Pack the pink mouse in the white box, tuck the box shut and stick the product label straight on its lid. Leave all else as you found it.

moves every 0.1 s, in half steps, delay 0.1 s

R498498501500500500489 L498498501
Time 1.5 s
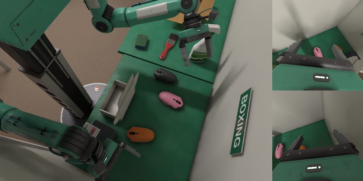C565 R492659250569562463448506415110e367638300 L561642352526562426412485455110e462642411

R501496508504500498500 L499502503502504499500
R508494519511500495470e504502488 L499508507505510496495
R515492533521502494500e504500477 L500514511508518493500
R519492542527502493478e505500470 L499518513510524492496
R522490549531500492500e506500467 L500522515513528490500
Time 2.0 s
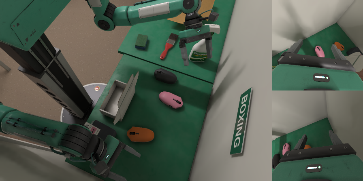C565 R494658257571564471448520417059e367638297 L561645354520565427406491466101e465642415

R524488544532500489477e506500461 L502526514515530490496
R529490534535502490500e511502474 L504528505515532490500
R497510467494500502500e500500504 L502494473499492503500 B500500500
R497510471e500500506
Re502500506
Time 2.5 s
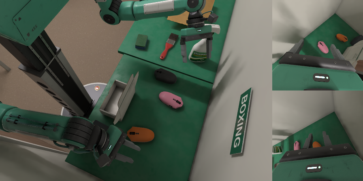C565 R496657263573565476448529420036e367638296 L562647355516567428404495473097e468641418

hold
hold
R497502493502500499500e505502513
Re509504527
Re512504534
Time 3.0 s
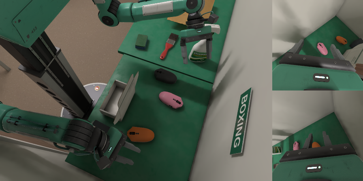C565 R496658262573565477448530420036e367638296 L562647355517568428404495473097e468641418

Re510504530
hold
R499496507
hold
L497498497
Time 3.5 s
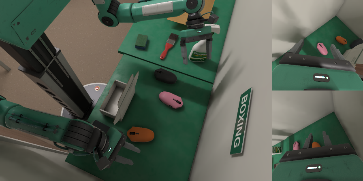C565 R496658263573565477448530420036e369639302 L562647355516568428404495473097e468642419

B499501499
B494506493
B484515482
B475525471
B467533462
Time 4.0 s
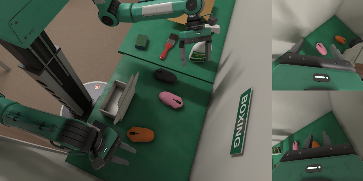C565 R488658264571565474444530423036e362638312 L558647354513568428403495478097e467642424

B461539455
B458543451
B457545449
B458544449
B461540453
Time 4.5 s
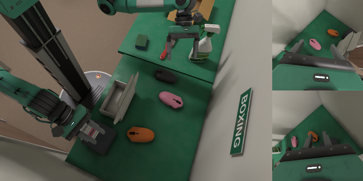C565 R459658283566564461431530434036e344639351 L543647359500568426400495496097e467642442

R500500500 B466534460
B473527469
B482518479
B491509489
hold
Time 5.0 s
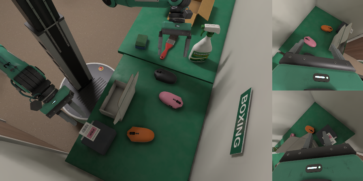C565 R444657296561564454425530441036e336639374 L536647362492567427400495506097e468641452

hold
hold
hold
hold
hold
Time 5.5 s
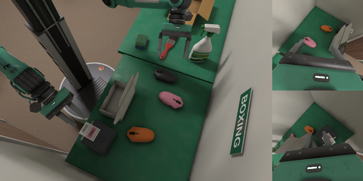C565 R444658295561565454425530441036e336639374 L536647361492568427400495506097e468642452

hold
hold
hold
hold
hold
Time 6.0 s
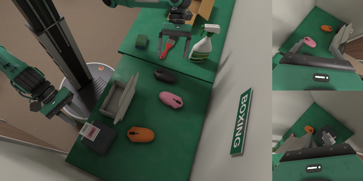C565 R444658295561565454425530441036e336639374 L536647361492568427400495506097e468642452

R499498503502502499500
R500498504507504495500e501500497
R502500506510506492500e498500496
R503500507511510491500e498500496
R504500509517512489500e501502497
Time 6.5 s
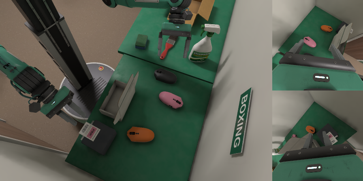C565 R445658296562565456424537447036e336639374 L536647361492568427400495506097e468642452

R505500511521514487500e503500497
R505500513524516486500e503500497
R508500514527518482500e500500496
R509500516531520481500e500502496
R509500518533522480500e500502496
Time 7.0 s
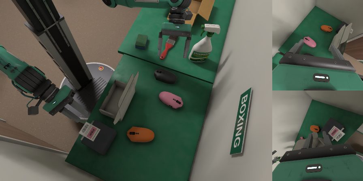C565 R447658298565565460424556467036e336639374 L536647361492568427400495506097e468641452

R510500520537526481500e500500496
R510500520541528479500e500500494
R511498521545528477500e500500494
R512500523547530477500e500502494
R512498525549532478500e500502494
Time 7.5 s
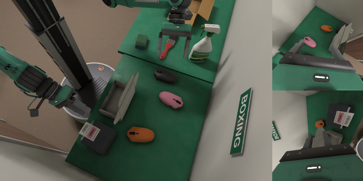C565 R450659304569565469436575516036e336639372 L536647361492568427400495506097e468641452

R511498526554534478500e500502494
R511498528556534479500e500500494
R512498530559536480500e501500493
R512498530561538480500e501500493
R512498530563538481500e499502492
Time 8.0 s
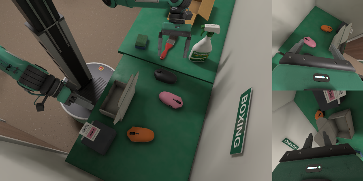C565 R453659311573565479461565566036e336639372 L536647361492568427400495506097e468641452

R512496530566538482500e501500491
R512494530567538484500e501500491
R511494532568538487500e501500491
R511496532571538489500e501502491
R511494532571538489500e499500492
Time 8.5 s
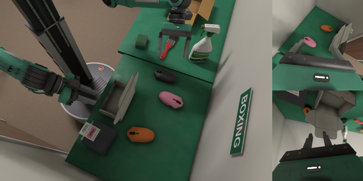C565 R457658319577563492499514599036e336639370 L536647361492568427400495506097e468641452

R509494533570538491500e499500492
R506492532571538495500e499500492
R506492532572536497500e501502491
R508492531570536497500e501500493
R508492531569534500500e501500493
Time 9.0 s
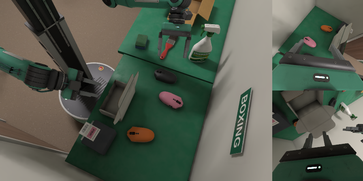C565 R460657327580560504532451581036e335639369 L536647361492568427400495506097e468642452

R506492530570532502500e501500491
R506492530568532503500e499500492
R505490528565530506500e500500494
R502490527563528507500e500500494
R502492525561526506500e500502494
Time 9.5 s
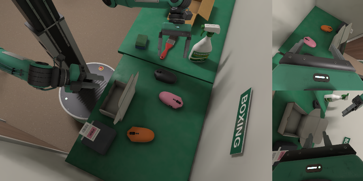C565 R462654335582555517552417519036e335639367 L536647361492568427400495506097e468641452

R502492525557524507500e500502494
R502490525556524510500e500500494
R503490523551522509500e501500493
R502492521549520508500e502500495
R501492519545516510500e502500495
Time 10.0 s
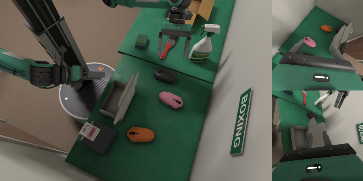C565 R463653340582551525557423471036e335639367 L536647361492568427400495506097e468642452

R499492518541514509500e502500495
R500492515538514508500e500500496
R499494513533514508500e500500496
R501494513528510506500e500500496
R500494511524508505500e501502497
